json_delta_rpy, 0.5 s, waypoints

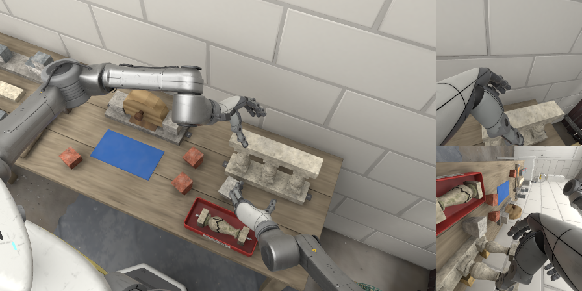R 519 -261 204, 84 6 -55, -9 100 -2, 89, tips 10 -2 134, 25 103 136, 7 103 136, -12 104 132. L 647 -178 356, 5 -63 -77, -100 -7 0, 94, tips 10 4 134, 25 -106 136, 7 -106 136, -12 -106 132. Base. Camera 115 -332 1243, 43 21 -88, 46 -89 1

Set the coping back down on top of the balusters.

{"done": true}
